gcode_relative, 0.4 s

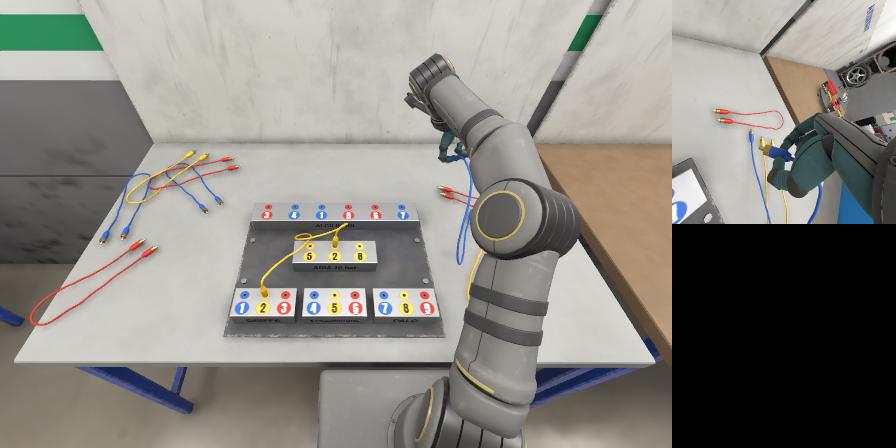R 567 -106 211, -15 1 -99, 27 -96 -4, 4, tips 15 27 90, 16 48 92, 5 38 53. Base. Head 0 50. Camera 17 159 650, 64 0 -77, 0 -100 0

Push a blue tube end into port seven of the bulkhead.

G91 G1 X7.5 Y44.0 Z-10.4 A-3.9 B12.8 C19.3 S0.0
